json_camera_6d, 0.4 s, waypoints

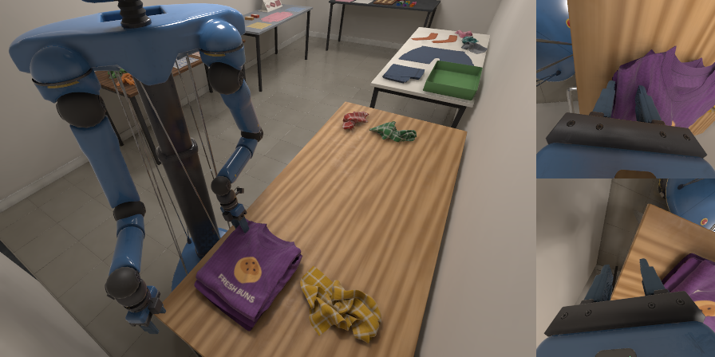R -340 433 833, 12 76 64, 7 -65 76, 49. L -111 208 1157, 31 81 50, 77 10 -63, 37. Base. Camera 1798, -4 -73 -68
{"right": {"position": [-0.340, 0.433, 0.833], "rotation": [-0.990, 0.047, 0.130, 0.069, -0.648, 0.759], "gripper": 0.049}, "left": {"position": [-0.111, 0.208, 1.157], "rotation": [0.560, -0.582, 0.590, 0.768, 0.098, -0.632], "gripper": 0.037}, "base": [0.000, 0.000, 0.000]}

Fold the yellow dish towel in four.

{"right": {"position": [-0.340, 0.433, 0.834], "rotation": [-0.990, 0.047, 0.130, 0.069, -0.648, 0.759], "gripper": 0.049}, "left": {"position": [-0.113, 0.205, 1.155], "rotation": [0.559, -0.582, 0.590, 0.769, 0.098, -0.632], "gripper": 0.038}, "base": [0.000, 0.000, 0.000]}
